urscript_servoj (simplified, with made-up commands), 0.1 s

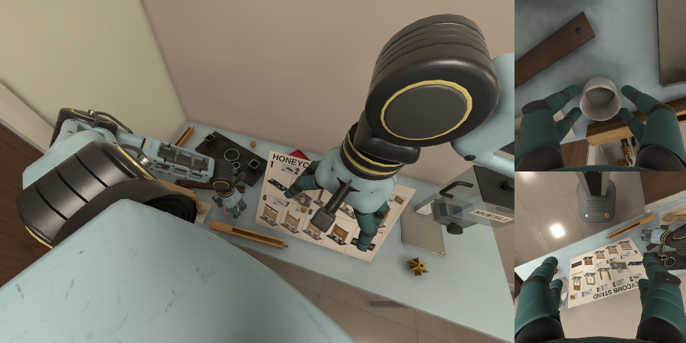R joints 103 10 -78 113 107 -97 16, 282 43 1294, 0 0 -100, 0 100 0, 112, tips 19 -66 131, 19 66 131, -19 66 131, -19 -66 131. L joints 7 72 -58 115 46 -57 142, 276 321 896, 0 0 -100, 6 -100 0, 56, tips 19 36 131, 19 -36 131, -19 -36 131, -19 36 131. Torso joints 915. Base. Camera 107 48 1602, 42 35 -84, 65 -76 0
right: servoj([1.7891, 0.1693, -1.3698, 1.9809, 1.8647, -1.6983, 0.2823])
right: rq_move(0)
right: set_thumb([0.019, -0.066, 0.131])
right: set_index([0.019, 0.066, 0.131])
right: set_middle([-0.019, 0.066, 0.131])
right: set_ring([-0.019, -0.066, 0.131])
left: servoj([0.1144, 1.2607, -1.0041, 2.0008, 0.8036, -0.9960, 2.4852])
left: rq_move(127)
left: set_thumb([0.019, 0.036, 0.131])
left: set_index([0.019, -0.036, 0.131])
left: set_middle([-0.019, -0.036, 0.131])
left: set_ring([-0.019, 0.036, 0.131])
set_torso([0.915])
set_base([0.000, 0.000, 0.0000])

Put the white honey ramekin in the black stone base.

left: servoj([0.1120, 1.2522, -1.0065, 1.9894, 0.7954, -0.9908, 2.4841])
